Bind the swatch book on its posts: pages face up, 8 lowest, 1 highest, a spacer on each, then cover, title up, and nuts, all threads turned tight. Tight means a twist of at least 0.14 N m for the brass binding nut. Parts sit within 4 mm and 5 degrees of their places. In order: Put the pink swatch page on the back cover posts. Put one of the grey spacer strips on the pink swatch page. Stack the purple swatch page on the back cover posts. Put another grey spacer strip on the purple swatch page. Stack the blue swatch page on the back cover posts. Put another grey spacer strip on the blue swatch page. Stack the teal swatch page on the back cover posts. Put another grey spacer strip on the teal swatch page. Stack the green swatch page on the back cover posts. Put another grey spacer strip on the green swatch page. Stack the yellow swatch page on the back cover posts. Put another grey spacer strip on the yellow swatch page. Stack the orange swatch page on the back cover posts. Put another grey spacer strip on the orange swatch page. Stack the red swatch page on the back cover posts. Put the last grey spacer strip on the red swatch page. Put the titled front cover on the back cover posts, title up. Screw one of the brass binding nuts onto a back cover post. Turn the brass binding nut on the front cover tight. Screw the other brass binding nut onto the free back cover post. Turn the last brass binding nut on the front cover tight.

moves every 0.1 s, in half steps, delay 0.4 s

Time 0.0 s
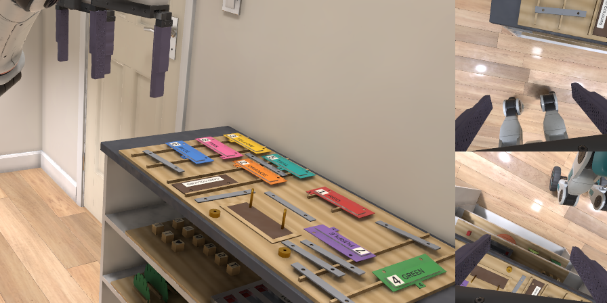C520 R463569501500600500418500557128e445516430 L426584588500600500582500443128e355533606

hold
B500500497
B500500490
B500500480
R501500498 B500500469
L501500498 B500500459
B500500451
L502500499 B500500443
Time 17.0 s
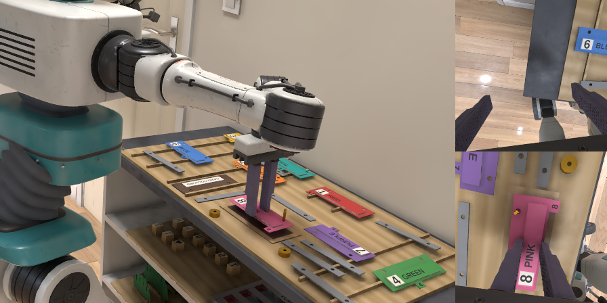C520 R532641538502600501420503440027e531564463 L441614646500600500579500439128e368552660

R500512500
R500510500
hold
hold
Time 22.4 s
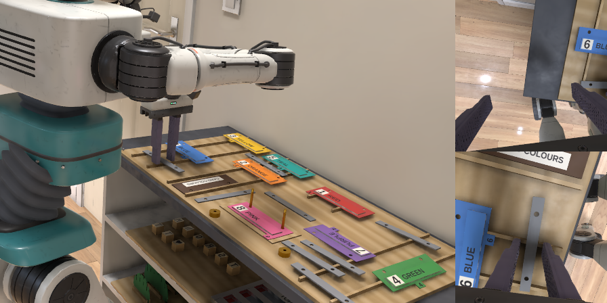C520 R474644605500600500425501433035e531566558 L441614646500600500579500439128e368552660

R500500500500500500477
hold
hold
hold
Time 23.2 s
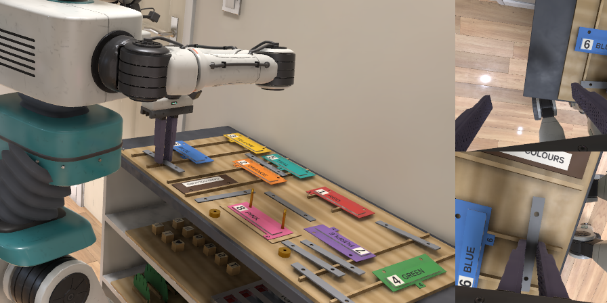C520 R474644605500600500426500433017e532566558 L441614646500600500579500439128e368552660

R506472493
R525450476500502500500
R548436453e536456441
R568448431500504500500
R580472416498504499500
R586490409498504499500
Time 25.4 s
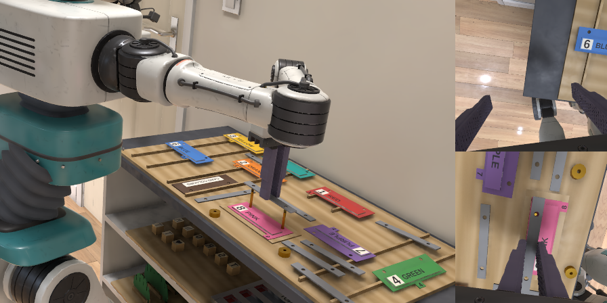C520 R537633542499600500420499441017e534563466 L441614646500600500579500439128e368552660

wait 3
R497500503
R497502503
R498508501
R500510500
R500512500
R500512500
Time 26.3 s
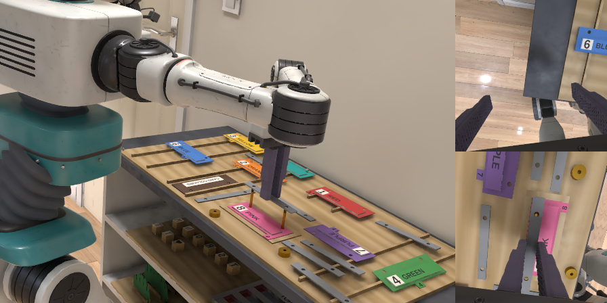C520 R537633542499600500419500441017e534563467 L441614646500600500579500439128e368552660

R500512500
R500510500
R500510500
R500510500
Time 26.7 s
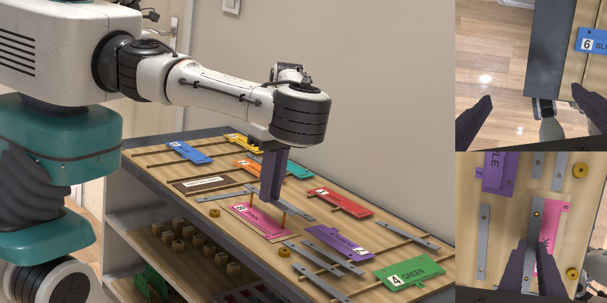C520 R537635542499600500420500441017e535563467 L441614646500600500579500439128e368552660

R500512500
R500512500
R500512500
R500510500
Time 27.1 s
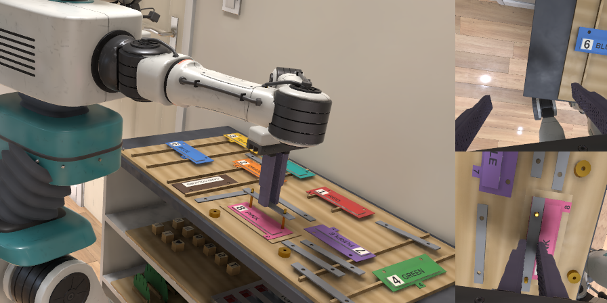C520 R537637542499600500420499441017e535564467 L441614646500600500579500439128e368552660

R500510500
R500512500
R500512500
R500510500
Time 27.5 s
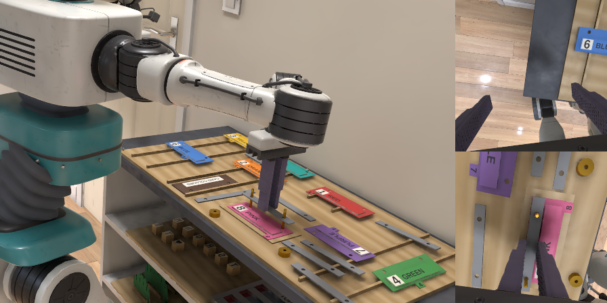C520 R537640542499600500420499441017e535564468 L441614646500600500579500439128e368552660

R500510500
R500510500
hold
hold
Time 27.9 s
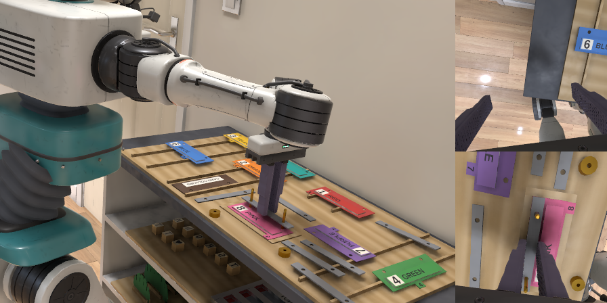C520 R537643542499600500420499441017e535564468 L441614646500600500579500439128e368552660

R500500500500500500519
hold
hold
hold
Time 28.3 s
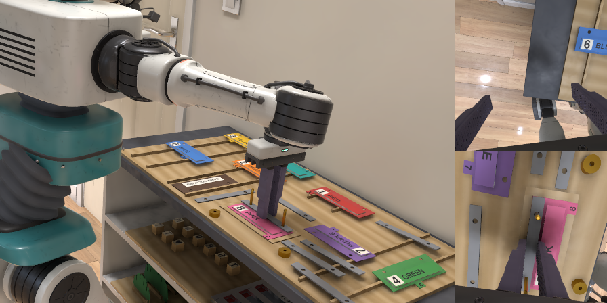C520 R537644542499600500420500441017e535564468 L441614646500600500579500439128e368552660

hold
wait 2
R500490500
R500474500
R510452494
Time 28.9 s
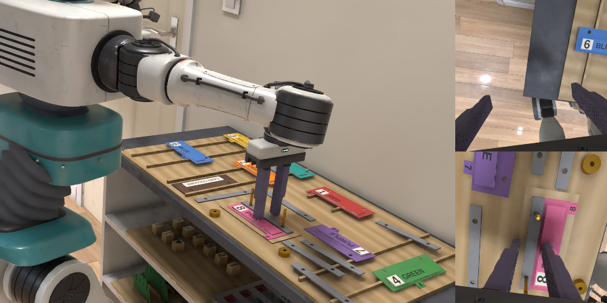C520 R537644542499600500420500441036e535564468 L441614646500600500579500439128e368552660

R524434488
R555442473499502498500
R591470454495504497500
R615498442495506497500
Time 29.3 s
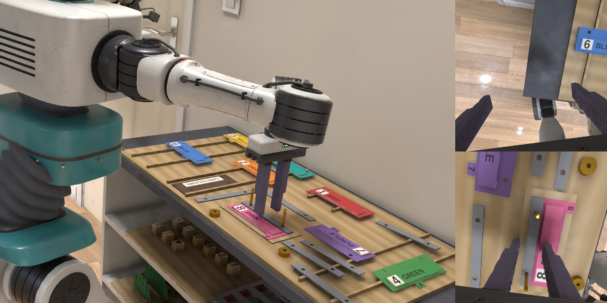C520 R537640542499600500420500441036e535564468 L441614646500600500579500439128e368552660

R625518436495506497500
R611532443495506497500
R587542455
R555540471497502495500
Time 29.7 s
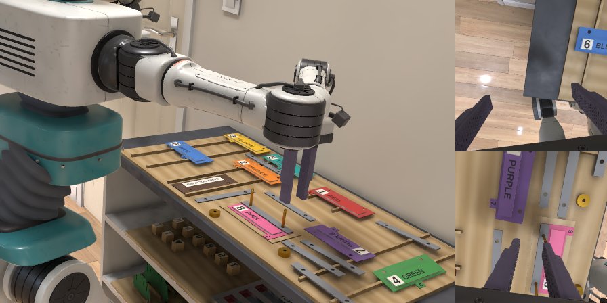C520 R552631535501600499418500442036e532563464 L441614646500600500579500439128e368552660

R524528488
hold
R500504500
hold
